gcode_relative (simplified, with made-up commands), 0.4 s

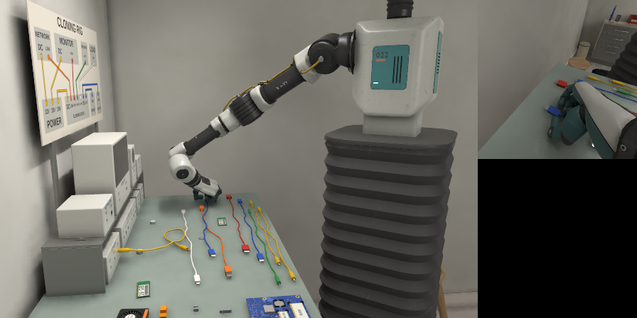R -27 -662 7, -37 -37 -86, -71 70 0, 14, tips 17 27 106, 17 68 108, 7 44 74, -10 40 66, -21 39 59. Base. Camera 1115 190 470, -83 -51 -21, -52 85 0

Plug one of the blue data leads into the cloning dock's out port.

G91 G1 X-1.4 Y-1.4 Z-9.2
